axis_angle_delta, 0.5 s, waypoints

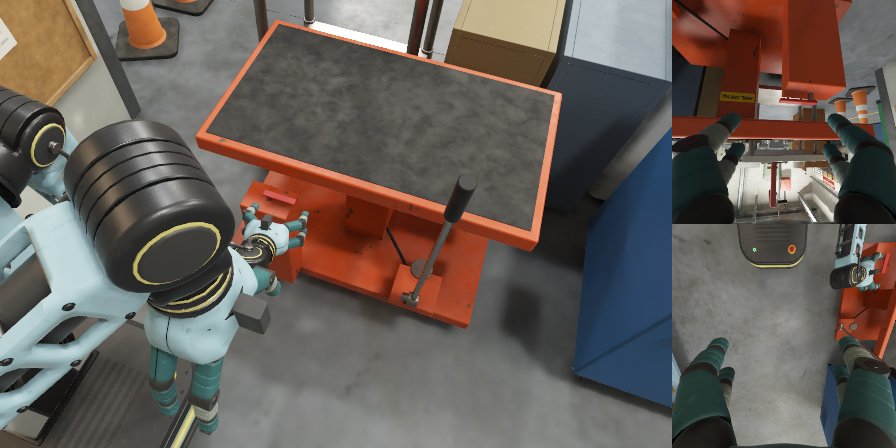R 470 69 1029, 0 0 -100, 0 100 0, 112, tips 19 -66 131, 19 66 131, -19 66 131, -19 -66 131. L 327 440 600, -14 81 -57, -99 -17 0, 90, tips 19 53 131, 19 -53 131, -19 -53 131, -19 53 131. Camera 602 -29 1460, -16 50 -85, 94 34 3

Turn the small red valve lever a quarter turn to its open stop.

done
